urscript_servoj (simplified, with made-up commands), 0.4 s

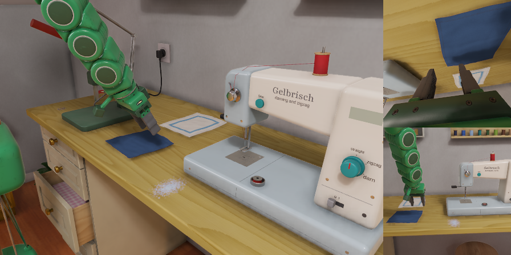R joints -58 7 11 33 -7 1 -39, 297 509 884, -1 49 -87, -100 -3 -1, 50. Camera 1031 102 1217, -74 56 -38, 61 79 0
servoj([-1.0174, 0.1293, 0.1948, 0.5786, -0.1184, 0.0115, -0.6862])
rq_move(118)

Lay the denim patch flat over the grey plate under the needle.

servoj([-1.0475, 0.1303, 0.1881, 0.6009, -0.1009, -0.0235, -0.6649])
